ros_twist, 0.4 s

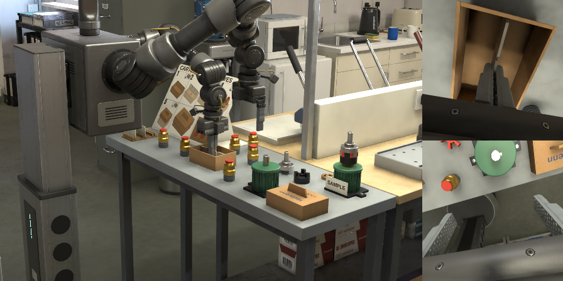R 420 -320 231, 0 0 -100, 0 -100 0, 110. L 487 -26 47, 0 0 -100, 99 12 0, 2. Base. Camera -751 -1868 754, 53 80 -29, 83 -55 1

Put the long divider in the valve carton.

right_twist: {linear: {x: 0.000, y: 0.000, z: 0.000}, angular: {x: 0.00, y: 0.00, z: 0.00}}
right_gripper: {position: 0.110}
left_twist: {linear: {x: 0.000, y: 0.000, z: 0.000}, angular: {x: 0.00, y: 0.00, z: 0.02}}
left_gripper: {position: 0.015}
cmd_vel: {linear: {x: 0.000, y: 0.000}, angular: {z: 0.000}}
